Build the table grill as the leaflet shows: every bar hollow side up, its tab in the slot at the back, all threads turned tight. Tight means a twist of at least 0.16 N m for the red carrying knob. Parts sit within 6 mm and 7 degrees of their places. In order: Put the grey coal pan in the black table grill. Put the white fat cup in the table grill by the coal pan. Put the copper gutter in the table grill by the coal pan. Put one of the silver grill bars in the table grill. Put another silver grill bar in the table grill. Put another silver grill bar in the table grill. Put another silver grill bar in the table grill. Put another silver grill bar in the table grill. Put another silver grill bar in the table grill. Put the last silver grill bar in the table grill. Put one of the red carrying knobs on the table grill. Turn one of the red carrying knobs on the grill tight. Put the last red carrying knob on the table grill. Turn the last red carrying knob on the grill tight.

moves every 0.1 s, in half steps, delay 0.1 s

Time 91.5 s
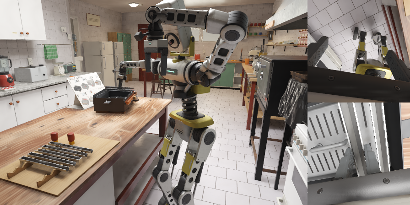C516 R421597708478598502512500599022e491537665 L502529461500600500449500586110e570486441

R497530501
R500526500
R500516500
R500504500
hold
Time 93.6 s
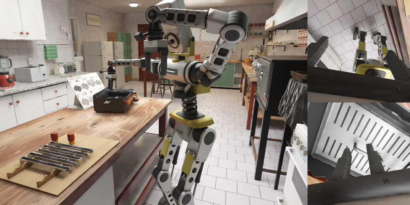C516 R406591667491599492432500573030e482534662 L502529461500600500449500586110e570486441

R457512388504430495500
R456512387506430496500
R456512389508432497500
R455512389507432499500
R454512390507432499500
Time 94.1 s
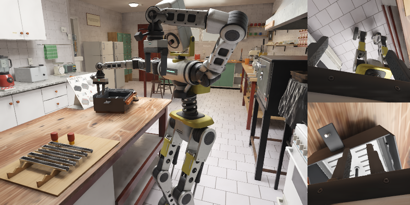C516 R394594637499600495401499516030e465536653 L502529461500600500449500586110e570486441

R454516390506432501500
R455522393506432501500e436504439 Le502500501
R463536412506444501500e446502444
R477550445504466502500
R489550475499484502500
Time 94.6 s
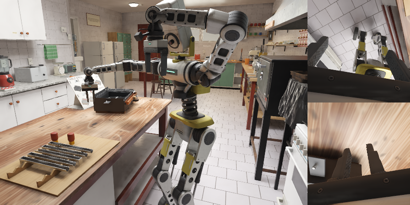C516 R384602612500600501407500463030e450538638 L502529460500600500449500586110e570486441

R496526494
hold
R500500500
R500500500
hold
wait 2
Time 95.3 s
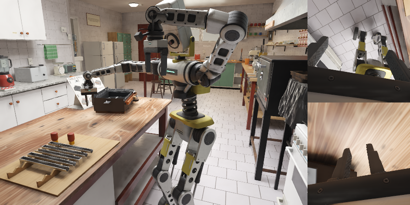C516 R383606611499600500408499461030e450539637 L502529461500600500449500586110e570486441

hold
B500500504
R501500498 B500500514
B500500528
R500498496 L501500498 B500500542
B500500554
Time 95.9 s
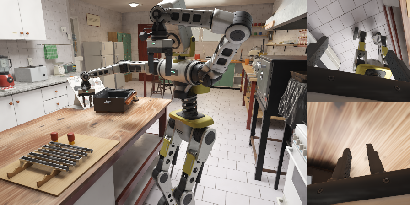C516 R379606598500600499411499454030e443539630 L509529457500600500442500582110e578486443

R499500497 L503500499 B500500564
B500500570
R499500497 B500500572
B500500572
R500500500502498501500 L500500500 B500500569
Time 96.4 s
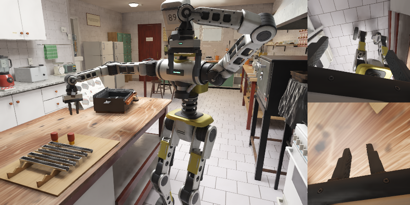C516 R372606557500600499424499435030e429539606 L532529451500600500425500566110e600486452

B500500562
R501500503500500500500 B500500551
B500500539
B500500526
R499500502 L497500501 B500500513
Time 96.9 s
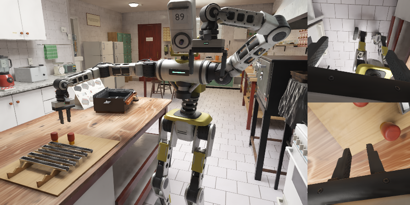C516 R375606523500600500439500421030e420539579 L552529450500600500414500550110e620486465

R498500504 B505500511
B513500523
R500502496 B523501541
L501502494 B530502555
R501500494 B534502562
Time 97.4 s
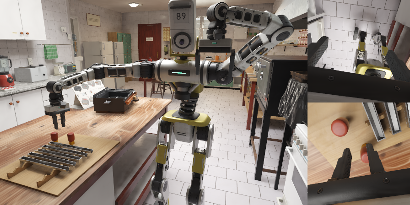C516 R375606494500600500449500414030e413539555 L560529443500600500408500539110e627486468

B534502563
B531501558
B525501547
B516501531
R500498504 B507501513
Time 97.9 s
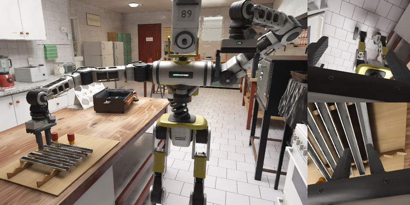C516 R383606450500600500466500406030e409539519 L574529434500600500402500522110e634486470

R498498508 L498498504
hold
hold
hold
hold
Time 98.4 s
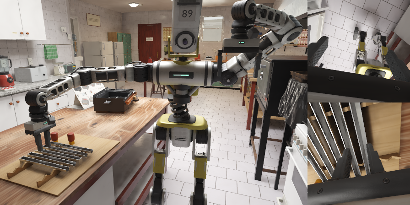C516 R383606448500600500466500406030e409539515 L574528434500600500402500521110e635486471

hold
R491528496
R484558492
R485568495501502498500
R489562499
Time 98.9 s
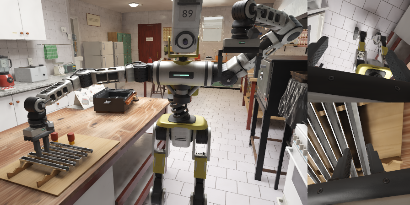C516 R381615447500600500466500406030e410542510 L574529433500600500402500521110e635486471

R493556501
R495550502
R498530499
R500510500499500502470
hold
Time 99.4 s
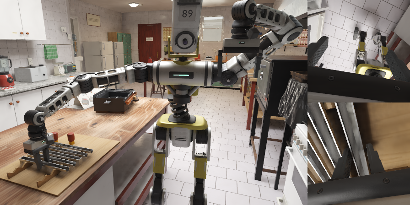C516 R380626447501600500466500406030e411546507 L574529433500600500402500521110e635486471

hold
hold
R498494499
R498466499
R497432505500496500500
R491406520500488500500
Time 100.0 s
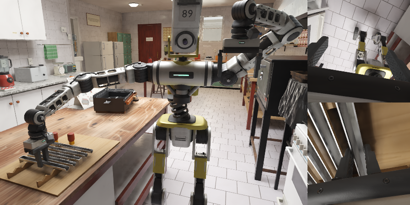C516 R380621447500600500466500406022e410543510 L574529433500600500402500521110e635486471

R481398540502476501500
R469412563502462501500
R457434584500448500500
R451452596499440502500
R448462602501438503500
